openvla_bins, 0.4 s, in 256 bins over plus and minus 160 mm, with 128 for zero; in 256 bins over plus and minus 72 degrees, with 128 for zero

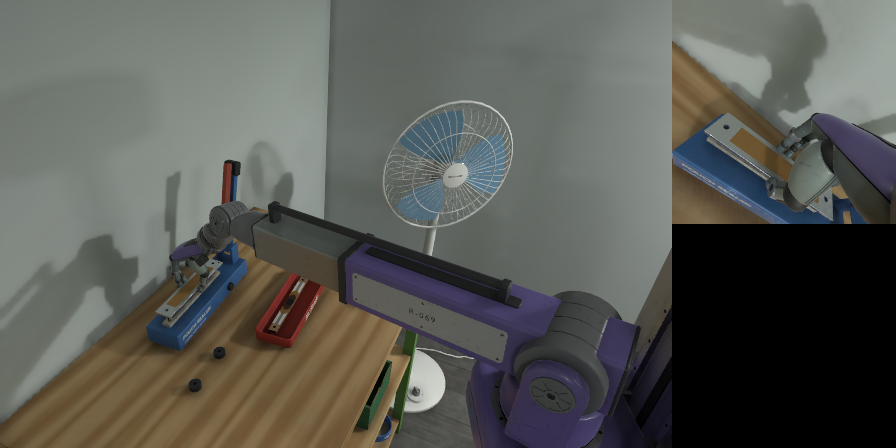R -339 139 1153, -6 84 54, -93 -24 28, 34, tips 15 20 122, 24 69 123, 7 69 123, -8 29 64, -17 31 56. Base. Camera 860, 4 -83 -56

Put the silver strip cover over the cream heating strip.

128 129 129 128 127 127 53 128 128 128 128 128 128 128 128 128 128 128 128 128 128 128 128 128 128
